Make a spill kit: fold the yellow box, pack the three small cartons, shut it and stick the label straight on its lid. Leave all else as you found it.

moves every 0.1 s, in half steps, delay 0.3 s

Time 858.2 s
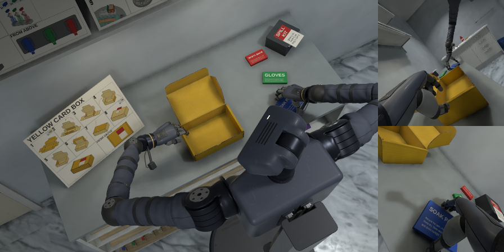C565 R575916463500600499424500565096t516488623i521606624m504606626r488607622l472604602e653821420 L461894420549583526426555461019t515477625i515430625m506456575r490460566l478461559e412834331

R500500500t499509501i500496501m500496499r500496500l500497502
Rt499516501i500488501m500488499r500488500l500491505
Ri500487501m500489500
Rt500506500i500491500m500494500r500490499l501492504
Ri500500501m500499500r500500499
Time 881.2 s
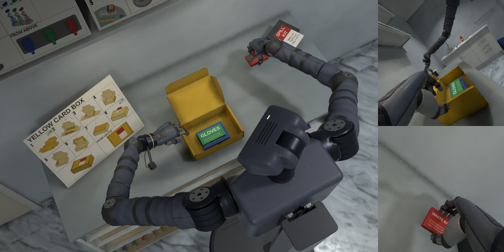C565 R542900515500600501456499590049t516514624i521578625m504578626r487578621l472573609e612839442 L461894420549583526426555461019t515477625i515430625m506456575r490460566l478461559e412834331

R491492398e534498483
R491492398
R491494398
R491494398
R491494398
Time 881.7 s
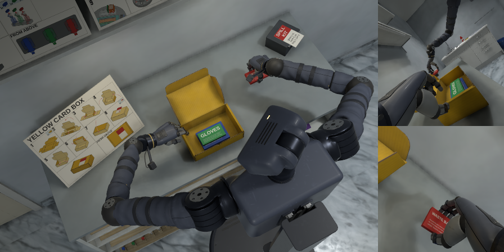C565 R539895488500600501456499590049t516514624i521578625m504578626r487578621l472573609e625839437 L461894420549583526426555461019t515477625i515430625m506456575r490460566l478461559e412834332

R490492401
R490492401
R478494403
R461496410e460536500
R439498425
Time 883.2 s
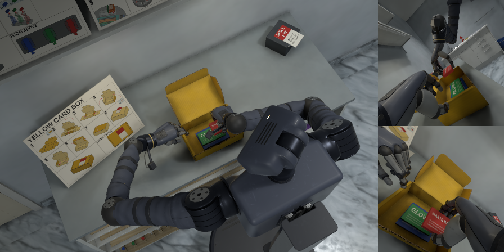C565 R496892431500600500456500590049t515514624i521578625m504578625r488578622l472573609e587861430 L460894420549583526426555461019t515477625i515430625m506456575r490460566l478461559e412834331

hold
hold
hold
R497540503
R498576505
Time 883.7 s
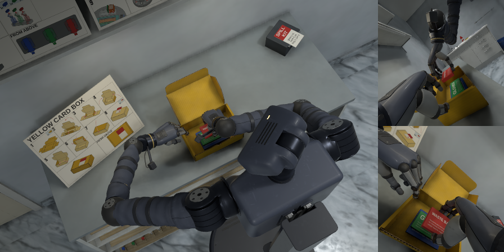C565 R490892429500600500456500590049t515514624i521578625m504578625r488578622l472573609e577862428 L461894420549584526426555461019t515477625i515430625m506456575r490460566l478461559e412834331

R500576504
R501554502
R500528500
hold
R502500499
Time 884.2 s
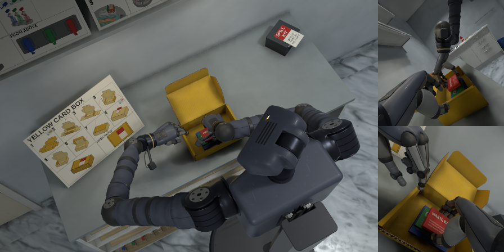C565 R489905429500600500456500590049t515514624i521578625m504578625r488578622l472573609e579864425 L461894420549583526426555461019t515477625i515430625m506456575r490460566l478461559e412834331

Re500496506
hold
hold
Rt501517498i500490499m500494499r500498500
Rt500506500i500497500m500498500r500499500
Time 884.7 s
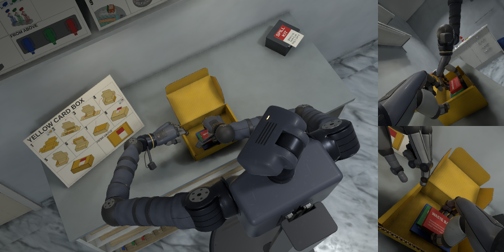C565 R489908429500600500456500590049t515514624i521578625m504578625r488578622l472573609e580865424 L461894420549583526426555461019t515477625i515430625m506456575r490460566l478461559e412834331

Rt500499500i500501500m500501500r500501500l500501500
R500500500t500498500i500502500m500502500r500502500l500503500
Rt500498500i500503500m500503500r500504500l500504500
Rt500497500i500504500m500504500r500505500l500505500
Ri500504500m500504500l501509500
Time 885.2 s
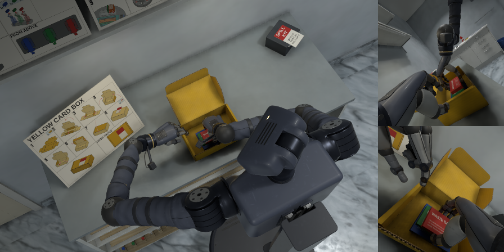C565 R489907429500600500456500590052t515511625i521579626m504579626r488579622l472574609e580865425 L460894420549583526426555461019t515477625i515430625m506456575r490460566l478461559e412834331

hold
Rr500501500
Rt500501500l500503500
R500492500
R499458503
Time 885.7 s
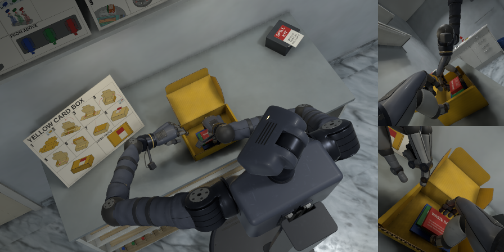C565 R489908429500600500456500590060t515508625i521584626m504584626r488584622l473584609e579865425 L460894420549583526426555461019t515477625i515430625m506456575r490460566l478461559e412834331

R498420505
R494406513e478472528
R490412519e475468529
R493444515
hold
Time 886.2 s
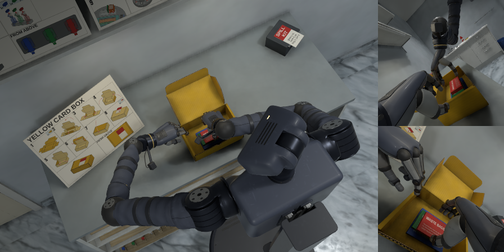C565 R489896430500600500456500590059t515509625i521584626m504584626r488585622l473587609e578863426 L461894420549583526426555461019t515477625i515430625m506456575r490460566l478461559e412834331

hold
hold
R485474527493500498500t500491500i500509500m500509500r500509500l500507498 L491520505498498501500t500494500i500505500
R470448556489500498500t500487500i500513500m500513500r500513500l500510497 L485540510496498500500
R462438570487500499500l500509497 L488540507t500495500i500505500
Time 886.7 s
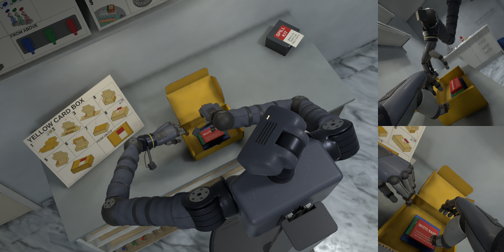C565 R488886433500600500456500590059t515509625i521584626m504584626r488585622l473587609e575859430 L461894420549583526426555461019t515477625i515430625m506456575r490460566l478461559e412834331

R464442567484500498500e463450531 L494530502t500496500i500505500
R465440567486500497500l500502499e465432543 L499514498t501493498i501508498m500500499r500500499
R465440567487500499500e465432537 L504504499t500490497i501511497m500500497r500500497l501500498
R464456574487500499500e461444521 L502504499t500495498i501507498m500500497
R460476581486500497500e455450511 Lm500500497r500500497l500500497
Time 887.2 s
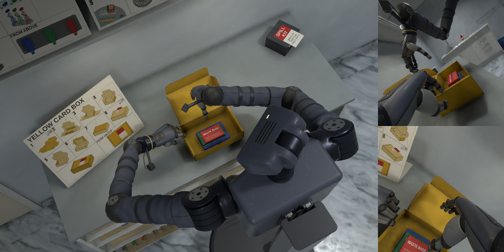C565 R479873447502599488456512589085t515496625i521597626m504597626r488597622l472597606e567850436 L458902422549584524427555460009t515470625i515435626m506457574r490460566l478461559e414838335

R457496585487502494500e448452503 Lm500500498r500499498
R460514580489502494500e445456495 Lm500500498
R474546550492500497500e463486488
R491578516495500498500e488516485
R503594497497500499500 Lr500500499
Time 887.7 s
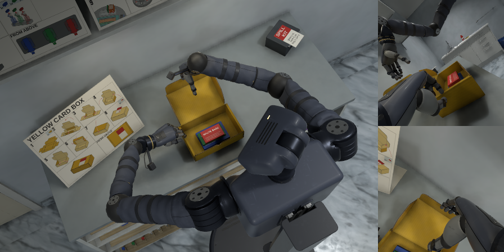C565 R469865468506597475458526587085t515496625i521597626m504597626r488598622l473596606e555834442 L459902422549584525427555460001t516463622i516438625m506456570r490459562l478461556e414838335

R508588486497500499500 Ll501499499
R512542474
R518490463
R522456457503500501500
R523444455503500501500l499502499
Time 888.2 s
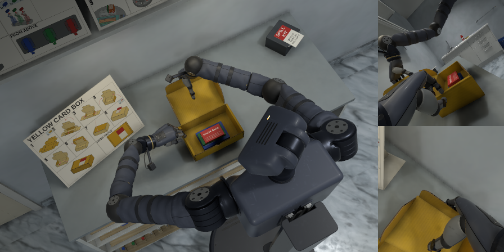C565 R468885470509595469458532585085t515496625i521597626m504597626r488598622l473596606e550837438 L459902422549584525427555460001t516463622i516438625m506456570r490459561l479460556e414838335

R524444450503500501500 Lm500500499
R526450445503500501500e525502510
R531462435503500501500i500499500e533490519
R534472427l500502499e537474529
R537478424500500500500e534462532
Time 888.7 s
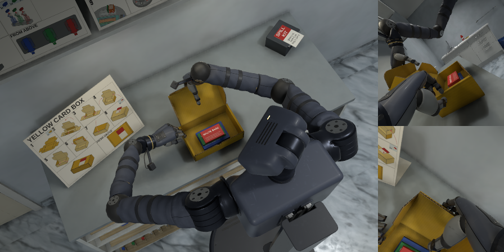C565 R474873457507596472457528586086t515496625i521597625m504597626r488598622l472596606e558841440 L459902422549584525427555460001t516463622i516437625m506456569r490459561l479460555e414838335

R537484424e530460529
R537494424e521482516
R537506424m500499500e513508499
R535520424499500498500
R532526432e510520492
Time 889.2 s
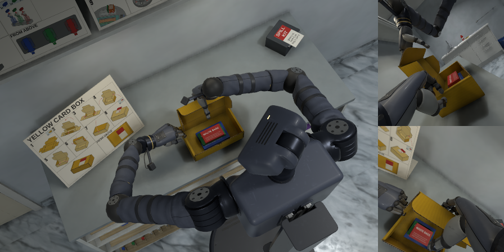C565 R484866438506597474457526587086t515496625i521597625m504598626r488598622l473596606e567834447 L459902422549584525427555460001t516463622i516437625m506456569r490459561l479460555e414838335

R520520456i499499500e506506500
Ri500499500m500498499
hold
hold
hold
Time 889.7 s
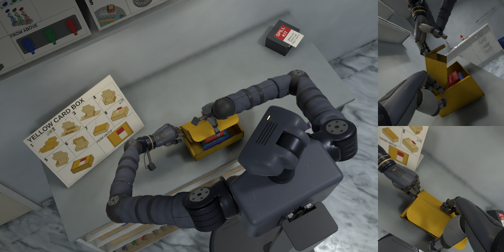C565 R492871422506596475458526587086t515496625i521597625m504598626r488598622l473596606e571837446 L459902422549584525427555460001t516463622i516438625m506456569r490459561l479460555e414838335

Rm499499500
R501504497503500503500t500507500i500491500m500490501r500492500l500492503
R505514492510500505500t500511500i500488500m500487501r500489500l500488503
R506522489515500507500t500510500i500488500m500500501r500489500l500488502
R505522492515500507500t500510500i500488500m500505500r500489500l499491500
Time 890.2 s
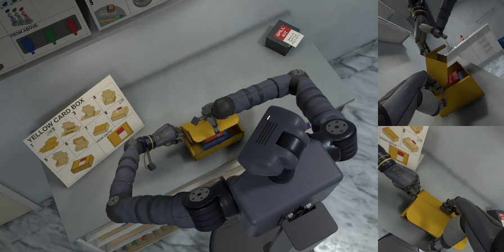C565 R492871422506596474458526587084t515497625i521596625m504596625r488597622l473596607e570837446 L459902422549584525427555460001t516463622i516437625m506456569r490459561l479460555e414838335

R502522495513500506500t500510499i500496500r500488500
R501520497513500506500t500509500i500502500r500488500l499493499
R501518497513500506500t500510500r500493500l500498499
R501518497514500508500t500502500i500499500r500506500l500504500
R499518498514500508500t500504499i500493500m500497500r500507500l500508500
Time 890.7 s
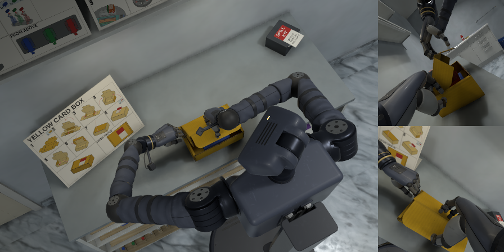C565 R492876421501599487456512589059t515513624i521581625m504594626r488578622l473578610e572840445 L459902422549584525427555460001t516463622i516437625m506456569r490459561l479460555e414838335

R500518500513500506500t500503499i500492500r500505500l500505500
R500516500513500506500i500494500m500496500r500499500
R498518501514500508500t500505500i500495500m500497500l500498500
R498516501514500508500i500496500m500497500
R500514500514500508500t501506500m500497500r500499499l500497500
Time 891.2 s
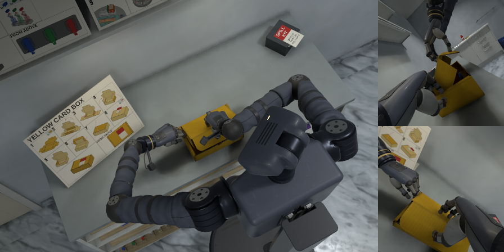C565 R492881421494600500456497590050t515520624i521577625m504592626r488581622l473582609e573842444 L459902422549584525427555460001t516463622i516438625m506456569r490459561l479460555e414838335

R500514500515500507500t501507499i500498500e497502497
R500514500515500507500t501507499i500498500m500497500r500499500l500498500
R499514503515500507500t501507499i500497500l500498500
R501514502515502507500l500498500
R499512503513502506500t501507499m500498500r500499500l500498500
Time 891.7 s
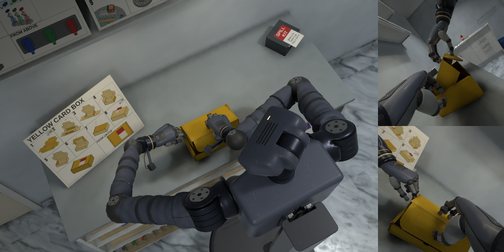C565 R492884421487598514456482588044t515521624i521573625m504587626r488579621l473579609e573844443 L459902422549584525427555460001t516463622i516438625m506456569r490459561l479460555e414838335

R496506506t501508499i500498500
R497502508
hold
Rt501507499i500497500m500499500r500499500l500498500
hold
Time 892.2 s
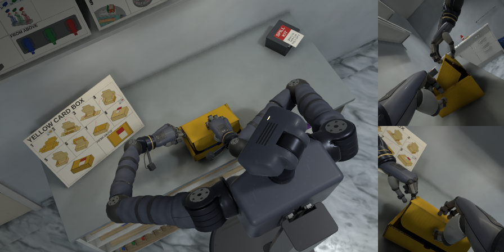C565 R492886421482596523458471586040t515523624i521572625m504584626r488578622l473577609e572846441 L459902422549584525427555460001t516463622i516438625m506456569r490459561l479460555e414838335

hold
R495502510500498500500
R492500514500496500500
hold
Rt502508499i500496499m500498500r500499500l500499500
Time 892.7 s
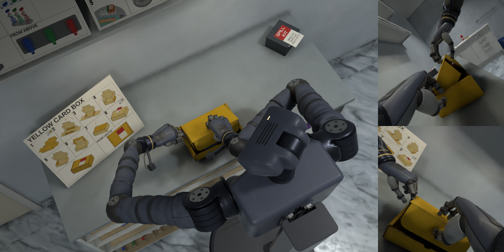C565 R492886421482596523458471586039t515523624i521571626m504584626r488577622l473575609e572845441 L458902422549584525427555460001t516463622i516438625m506456569r490459561l479460555e414838335

R498502505m500498499
hold
hold
Rr500499500
R499504503502500499500
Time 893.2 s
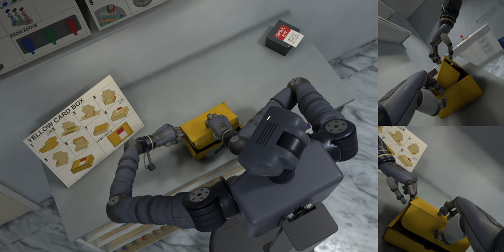C565 R491886423482596523456471585036t515524624i521570625m504582625r488576622l473574609e573845442 L458902422549583525427555460000t516463622i516439624m506457569r490459561l479460555e414838335

R500510500510500505500
R502518495517500511500e495510491
R503524492522500513500e491514488
R502526495524500512500
R502526495519500510500
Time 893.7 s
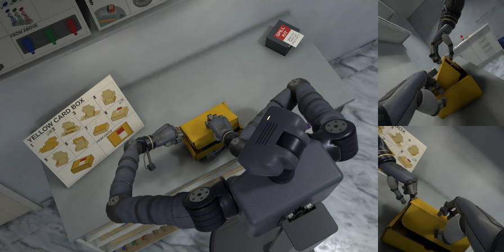C565 R492886422479594528457466584035t515525624i521570625m504581625r488575622l473574609e573845442 L458902422549584525427555460000t516463622i516439624m506457569r490459561l479460555e414838335

R502524495514500510500
R502522495511500506500
R501520497508500503500e503518486
R500512500e505514490
hold
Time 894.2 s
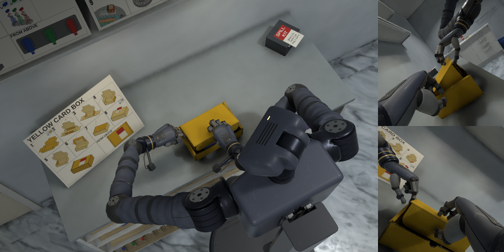C565 R493892420470585543461447576034t515526624i521570625m504581625r488575622l473574609e572849438 L458902422549583525427555460000t516463622i516439625m506457569r490459561l479460555e414838335

hold
R497502503
Rt501504499r500499500
R498500505497498497500t500501500i500499500r500499500
R500500504493494492500t500499500i500501500m500501500r500501500l500501500
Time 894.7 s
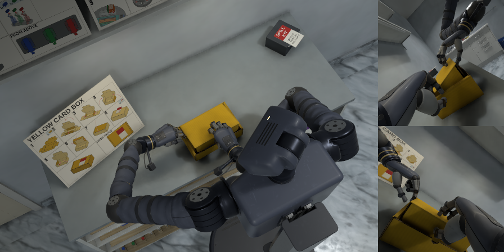C565 R493894420469583546462445574034t515526624i521570625m504581625r488575622l473574609e572852437 L459902422549584525427555460000t516463622i516439624m506457569r490459561l479460555e414838335

R500498504488494492500t500499500i500502500m500503500r500503500l500503500
R501498502484498491500t500498500i500504500m500504500r500505500l500504500
R502498499481500490500t500497500i500504500m500505500r500505500l500505500
R503496497481500488500t500484500i500515500m500511501r500511500l500512500
R504498494475500486500t500482500i500520499m500512500r500511500l500513499e505490507 L499506498
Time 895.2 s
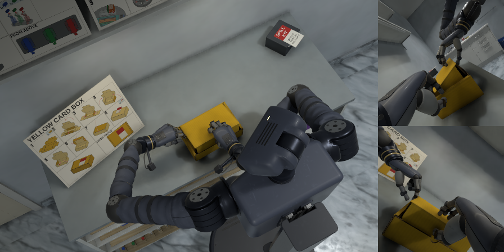C565 R493893420471587539457452576039t515523625i521572625m504583625r488576622l473576609e574850438 L458902422549584525427555460000t516463622i516439624m506457569r490459561l479460555e414838335

R505500490470500484500m500506500
R506504487469500482500i500504500m500499500
R507510485472500483500i500497501m500495501
R509516484476500488500m500494500
R510520486481500490500m500493500e504500500
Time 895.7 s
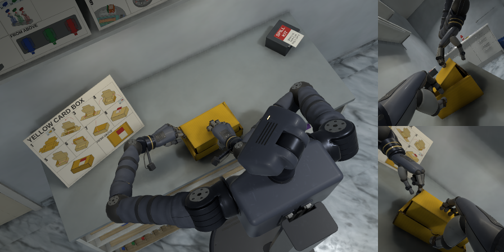C565 R495893417484597518452477585074t515505625i521593625m504596625r488590622l473591608e576849440 L458902422549584525427555460000t516463622i516439624m506457569r490459561l479460555e414838335

R508520486486500490500m500493500
R506520489489500494500m500495500
R503518492492500497500
R503516497
hold
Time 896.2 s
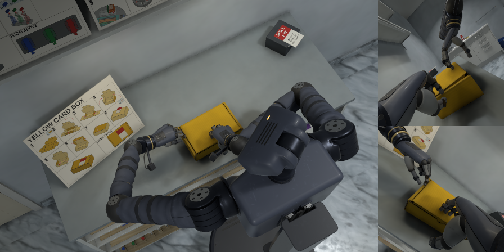C565 R497898412494600500451497587070t515504624i521589626m504590625r488590622l473591608e577849440 L458902422549584525427555460001t516463622i516439624m506457569r490459561l479460555e414838335

hold
Rm500499501
hold
Rm500500501
R500506500
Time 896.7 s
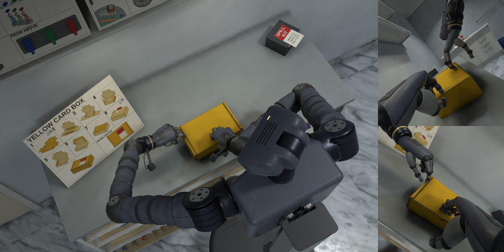C565 R498900412495600498451499587069t515504624i521589626m504589625r488590622l473591608e578850439 L458902422549584525427555460001t516463622i516439624m506457569r490459561l479460555e414838335

hold
R499506498m499501501e516528479
Re529554457
Re533562447
Re531560441
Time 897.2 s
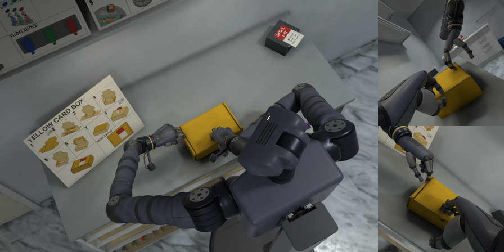C565 R498900412495600498451499587069t515504624i521589626m504589625r488590622l473591608e578850439 L458902422549584525427555460001t516463622i516439624m506457569r490459561l479460555e414838335

Rm501501502e527556436
Re523554431
Re522550428
Rm501502501e518546423
Re512542420
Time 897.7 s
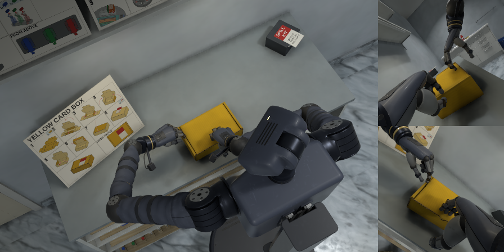C565 R498899411495600498451499587070t515504624i521589626m503589625r488590622l473591608e585865425 L458902422549584525427555460001t516463622i516439624m506457569r490459561l479460555e414838335

Re509540417
R499504503t500503500i500498500m501497500r500497500l500495501e504532419 L500502500498498501500
R501478502t500511500i500490500m500488500r500488500l500486501e492514462 L500482500496494506500t500503501i500501500m500500501r500500501l500500501
R501446504t500512500i500490500l499486501e481498505 L501458502494490511500t500509502i500495501m500500502r500500502l500501502
R513430518503498503500t500511500i500489500m500488500r500488500l499489500 L504456505490492519500t500512502i499490501m500500505r500501505l501502503
